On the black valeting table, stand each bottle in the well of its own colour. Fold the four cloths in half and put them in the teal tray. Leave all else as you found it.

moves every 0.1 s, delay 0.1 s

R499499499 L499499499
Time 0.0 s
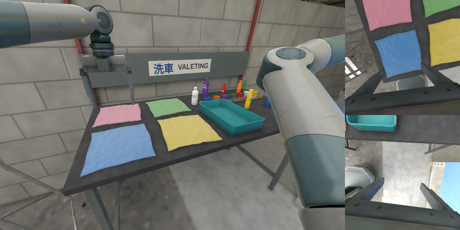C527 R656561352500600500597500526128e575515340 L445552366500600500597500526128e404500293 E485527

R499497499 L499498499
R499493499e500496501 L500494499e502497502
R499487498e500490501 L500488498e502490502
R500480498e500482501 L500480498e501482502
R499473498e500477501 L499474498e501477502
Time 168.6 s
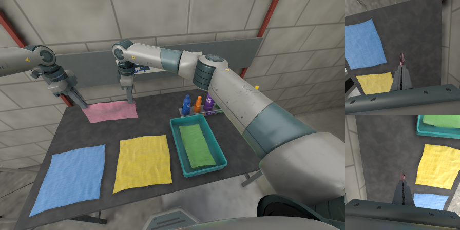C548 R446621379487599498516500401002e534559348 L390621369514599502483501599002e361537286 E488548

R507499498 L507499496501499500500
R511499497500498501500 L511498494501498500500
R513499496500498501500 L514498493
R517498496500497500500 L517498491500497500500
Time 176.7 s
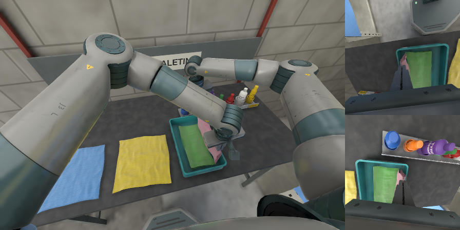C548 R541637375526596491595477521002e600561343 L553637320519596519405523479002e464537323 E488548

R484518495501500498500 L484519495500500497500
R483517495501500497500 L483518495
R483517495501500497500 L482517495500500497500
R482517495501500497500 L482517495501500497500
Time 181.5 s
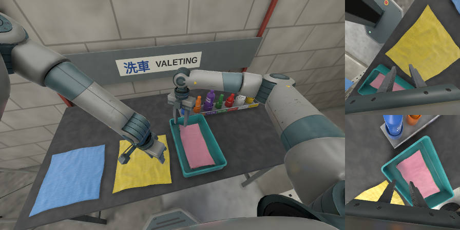C548 R513645360500599485585492448046e592574344 L483645311515598508415509551046e411524317 E488548

R489501473501523502500 L454502502502523503503e439523477
R488501472501523502500 L454502503502523502500e437525472
R487501471502523502500 L454502503502523502500e439524469
R486502469501523502500 L455503504502524502500e445521468
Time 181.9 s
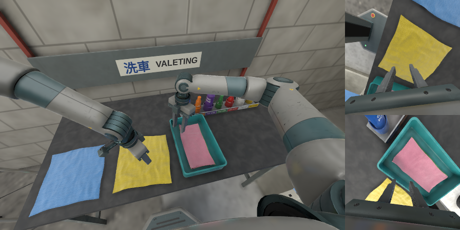C548 R509645351494599487569495428046e596576342 L469645312515599507430505572049e391531310 E488548

R485502469501523501500 L456502505502524502500e450518467
R483502468501524501500 L458503507502524502500e456515468
R482503468502524501500 L459503508502523502500e463510470
R480506466502523501500 L461506508502523501500e468515471
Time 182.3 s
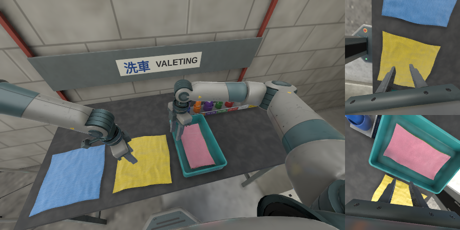C548 R504646342490599491548497412046e596579342 L454646314514599505452503587049e374538299 E488548

R479510466502522501500 L462510507502523501500e471514473
R478518467501521501500 L465518507502521501500e476521477
R478526470501519501500 L468526505502519501500e479530479
R483532478501513501500 L476532503501513501500e484532485
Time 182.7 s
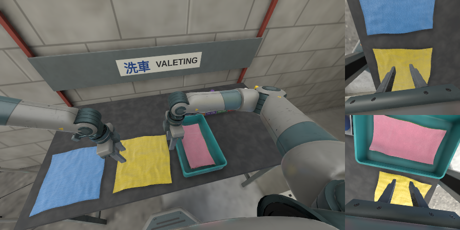C548 R498650331487599496525499403046e592585342 L442651317515599503475501597049e363542290 E488548

R488533485501508500500 L483534500501508501500
R493531492 L491531498
R495527495 L495527498
R496523497 L497523497
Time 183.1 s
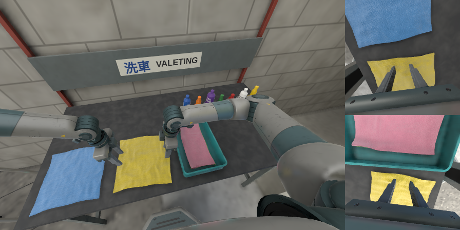C548 R494661327487599498516500401046e587593340 L437661317514599502484500599049e360552286 E488548

R497520498 L497520497
R498517497 L497516498
R499513498 L498512498
L500507499
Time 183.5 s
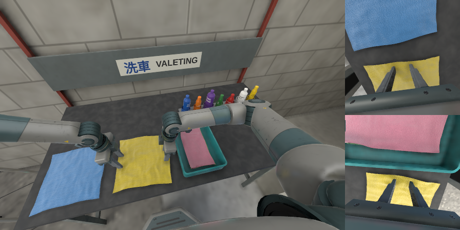C548 R492668326487599498515500401046e585598338 L436668317514599503484500599049e360557286 E488548

R500503499
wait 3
L500499499
hold
R502499499 L501499499
hold
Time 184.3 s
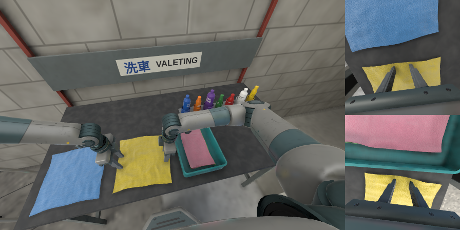C548 R492669326487599498515500401046e585599338 L435669317514599503484499599049e360558286 E488548

hold
R501500500
hold
hold
hold
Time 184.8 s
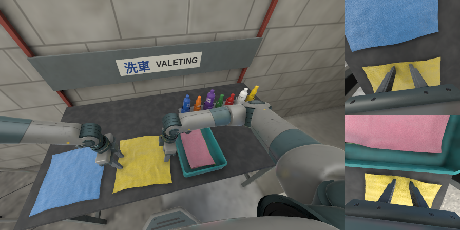C548 R493669326487599498516500401046e585599338 L436669317514599503484499599049e360558286 E488548

L501500500
R500501499 L501501500
R500502499 L501502500
R500503499 L501502500
R500502499 L501502499
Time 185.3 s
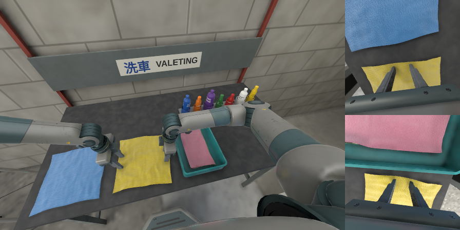C548 R492670326487599498515500401046e585599337 L436670317514599503484500599049e360559286 E488548

R500502499 L501503499500500500497
R500503499 L501503499500500500496
L501502499500500500510
R500502499500500501495 L501502500500500500496
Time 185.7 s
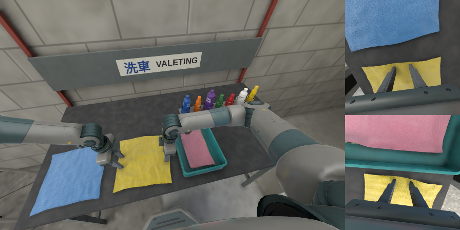C548 R492670326487599498516500401046e585599338 L436670317514599502484500599046e360559287 E488548

hold
hold
R500502500500500500500 L500501499
R500502500500500500493 L500501499501500499493
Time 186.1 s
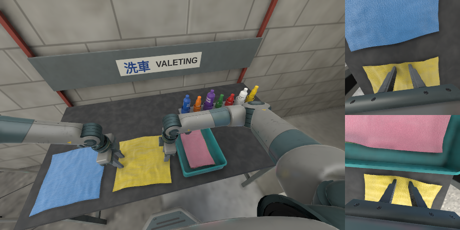C548 R492670326487599498516500401042e585599338 L436670317514599502484500599042e360559287 E488548

L500502499
hold
R501501500 L500502499500500500500
R501501500500500500494 L500502499500500500494
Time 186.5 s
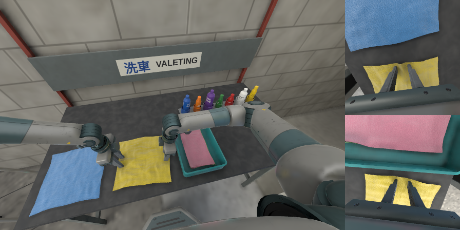C548 R492670326487599498516500401036e585599338 L436670317515599503484499599036e360559287 E488548

R501502500
hold
hold
R500502499500500500493 L500501500500500500493
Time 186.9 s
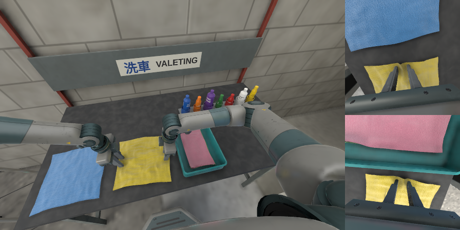C548 R492670326487599498516500401030e585599338 L436670317515599503484500599031e360559287 E488548

hold
L500502500
hold
R501502499500500500494 L500502499500500501494
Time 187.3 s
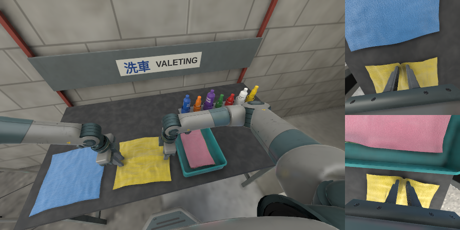C548 R492670326487599498516500401024e585599338 L436670317515599502484500599024e360559286 E488548

hold
hold
hold
R501502500500500500493 L500502499500500500493
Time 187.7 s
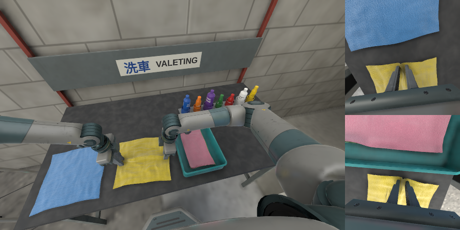C548 R492670326487599498516500401019e585599338 L436670317514599502484500599019e360559287 E488548

hold
R501502500
hold
R501502500500501500494 L500502499500500500494
R501502500500501500494 L500502499500500500494
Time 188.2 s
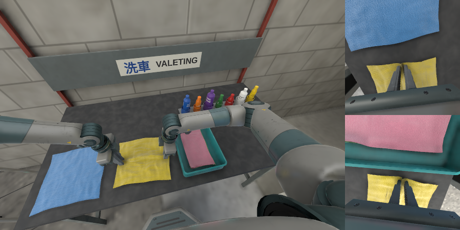C548 R492670326487599498516500401004e585599338 L436670317514599502484500599005e360559287 E488548

R501502500500500500495
hold
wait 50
R501500499501501500500 L500500499500501500500
R501496499 L500496499
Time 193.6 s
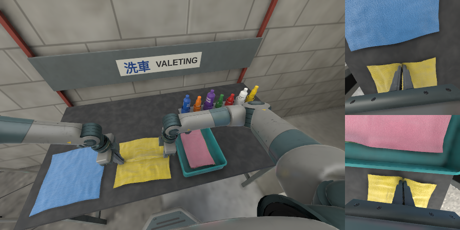C548 R492670326486599498516500401002e585599338 L436670317514599502483500599005e360559287 E488548

R501491499 L500491499
R501485500 L501485499501501500495
R501479500 L501479499
R501474499 L501475499
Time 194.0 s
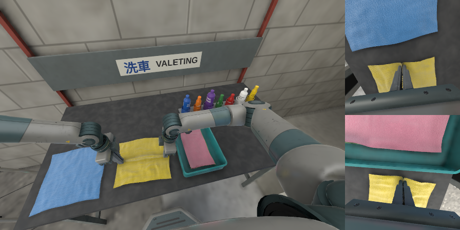C548 R492668326486599498515501401002e586598337 L436668317514599502484500599003e360558286 E488548

R500469499 L500469499
R500465500e499489506 L500465500e498476498
R500463500e498479510 L501462500
R501462500 L501461500499500501500
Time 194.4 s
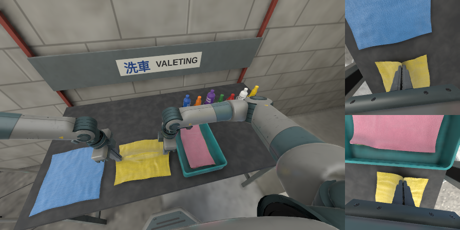C548 R492659326486599499515501401002e585594340 L436659317514599503485499599002e358552284 E488548

R501460500 L501460499
R501460499 L500460499
R500460499 L500460499
R500460500 L500460500
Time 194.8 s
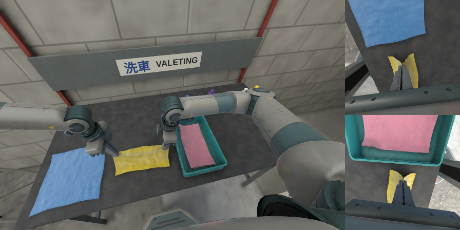C548 R492646326486599499515501401002e584587343 L436646317514599502485500599002e357544283 E488548

R500461500 L501461499e498476493
R501461500 L501461500e500476494
R504460502500499500500 L504460500500499500500e501475495
R508459506500497500500 L509460500500497500500e503476498
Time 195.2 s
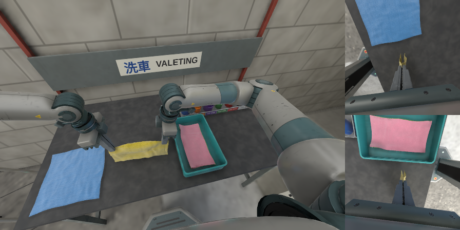C548 R492634327486599499515501401002e583579346 L436634318514599502485500599002e356536280 E488548

R518465514500493500500 L521466501500493500500e511477509
R528474523500489500500 L533474502500489500500
R538485531499486500500 L544484503500486500500
R542492535499484500500 L551492504500484500500
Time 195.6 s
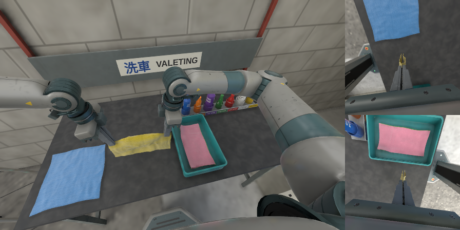C548 R497622331487599498522501402002e588571347 L441622318514599503479500598002e359528282 E488548

R543497536500483500500 L554496504500483500500
R543499536501482500500 L555499503500482500500e547493543
R541499536501482499500 L556499503500482499500e550493541
R540499536500481499500 L557499502500481499500e553494540
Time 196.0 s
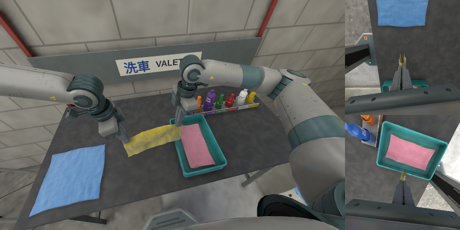C548 R509620342487599494539500408002e601569342 L457620320512599505461500592002e372525294 E488548

R537499535500480499500 L558499501500480499500e553495537
R535499534500479499500 L558499499500479499500e556498535
R532499532500479499500 L557500499499479499500e555498531
R530499531499479499500 L557499498499479498500
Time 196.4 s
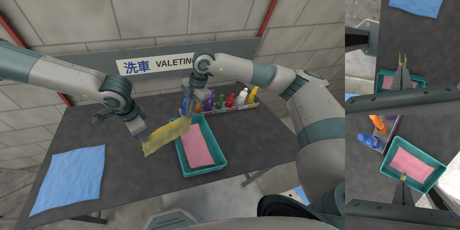C548 R522620354489599491558499419002e610567338 L475620321511599508442500581002e389523307 E488548

R527499529499478498500 L557499498499478498500
R524499527499478498500 L556500497499478498500
R521499525499477498500 L556500497499477497500
R519499523499477497500 L556500496499477497500e555503516
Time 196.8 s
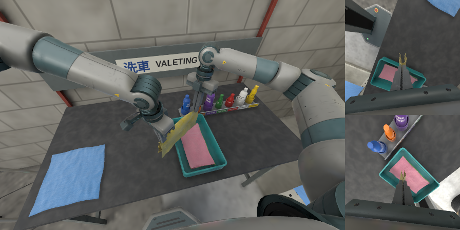C548 R531620364493599488576497435002e612565337 L494620321510599509424502565002e408522316 E488548

R517499520499477497500 L556500496499477496500e555503513
R515500517499477496500 L556500495499477496500
R513500514499477496500 L555500496499477496500
R511501512499476495500e487489508 L554501495499477495500
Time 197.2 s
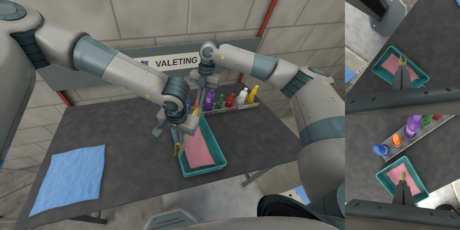C548 R537621372499599485590494457002e610564338 L512621320511599510410505543002e426523321 E488548

R509500509499476495500e488483508 L553501496499477495500
R507500507500477495500e489484507 L552501496499477494500
R506500503500478495500e490485506 L549501496499478494500
R506501501500480495500e490484506 L545501496500479494500
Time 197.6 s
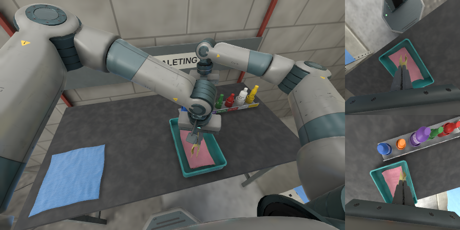C548 R540621375508598484598489482002e606560340 L530621319513598512402510518002e443525323 E488548

R505501500500481495500e493485504 L541501497500481495500
R503501499500483495500 L537501498500483495500
R502500498501485496500 L533500499500485495500
R502500498501487497500e496493502 L528500499501487496500
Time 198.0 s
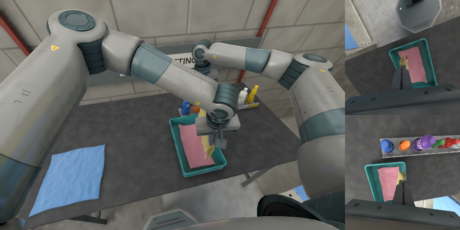C548 R542622376517598487599484504002e604555342 L544622319515598515401516496002e455527322 E488548

R502500497501489497500e497489502 L523500499501489497500
R502499497500491498500 L519500500501491498500
R501499497500493498500 L514500499500494498500
L509499500500496498500
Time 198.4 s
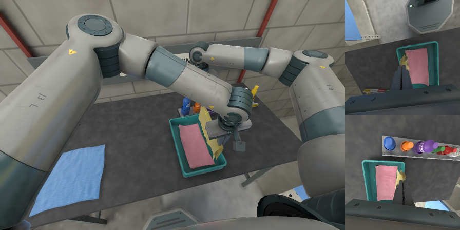C548 R543623376521597490597480516002e603553342 L552623319516597517403519484002e463529321 E488548

hold
L502499499
R499499499500499500500
hold
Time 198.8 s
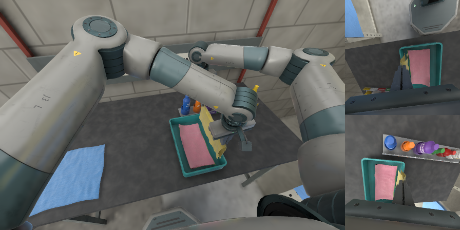C548 R543622375523597491596479520002e603551342 L555622319517597518404521480002e464529321 E488548

hold
hold
hold
hold
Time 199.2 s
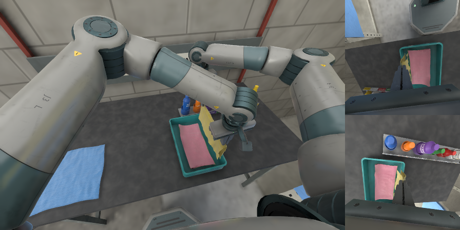C548 R543622375523597491596479521002e603551342 L555622319517597518404521480002e465529321 E488548

L498499498
R498499498
hold
hold
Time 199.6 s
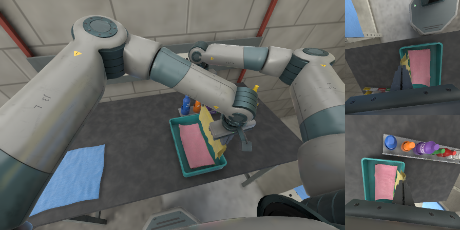C548 R543622375523597491596479521002e603552342 L555622319517597518404521480002e464529321 E488548

hold
hold
hold
hold
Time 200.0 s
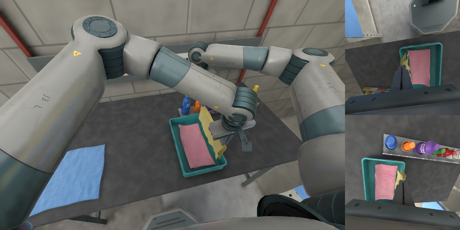C548 R543622375523597491596479521002e602552342 L555622319517597518404521480002e464529321 E488548

R499501499 L499502499500499500500
R499504499 L499504499
R499508499 L499509499
R499512500501500499500 L499512499501499499500
R499516500 L500516500
